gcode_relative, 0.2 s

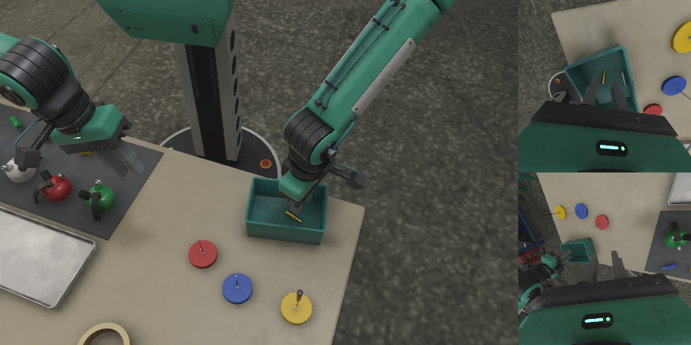R 573 88 243, 0 40 -92, -3 -92 -40, 26. L 487 380 86, -1 0 -100, 89 -46 -1, 26. Camera 925 379 791, -57 -11 -81, -19 98 0

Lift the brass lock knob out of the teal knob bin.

T2 G91 G1 X0.3 Y2.7 Z-26.6 A0.4 B-0.1 C0.5 S26.4
